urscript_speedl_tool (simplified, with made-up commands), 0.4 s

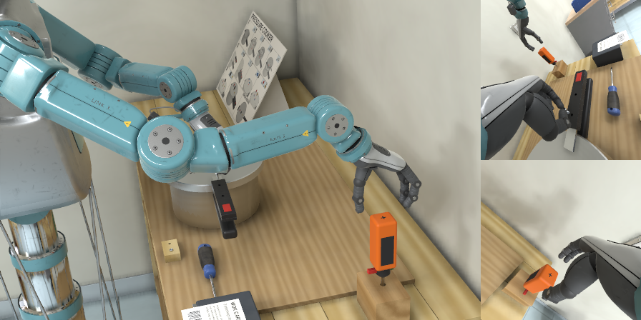R 211 734 1193, 0 100 0, 98 0 21, 72, tips 15 3 124, 21 90 126, 4 90 125. L -107 804 1472, 4 100 -4, -79 5 61, 0, tips 18 -35 106, 19 -54 108, 7 -44 68. Base. Camera 994, -3 46 88, 100 7 0

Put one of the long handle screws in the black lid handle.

right: speedl(in_tool([0.000, 0.000, 0.000, 0.00, 0.00, 0.00]), a=5)
right: rq_move(63)
right: set_thumb([0.000, 0.000, 0.000])
right: set_index([0.000, 0.000, 0.000])
right: set_middle([0.000, 0.000, 0.000])
left: speedl(in_tool([-0.004, -0.001, 0.032, -0.01, 0.23, -0.01]), a=5)
left: rq_move(255)
left: set_thumb([0.000, 0.000, 0.000])
left: set_index([0.000, 0.000, 0.000])
left: set_middle([0.000, 0.000, 0.000])
set_base([0.000, 0.000, 0.000])
